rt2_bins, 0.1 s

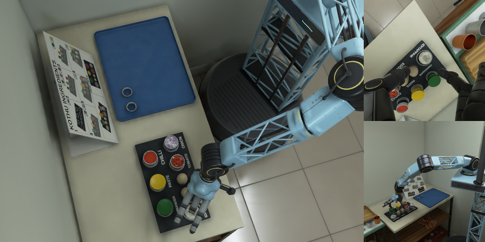R 729 354 144, 20 13 -97, 86 45 24, 67, tips 0 -46 172, 30 125 156, 0 44 175, -30 124 157. Camera 1029 518 1702, -25 -26 -93, -81 59 6

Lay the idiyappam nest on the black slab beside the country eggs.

0 121 125 136 132 118 128 143 128 128 128 128 128 128 128 128 128 128 128 128
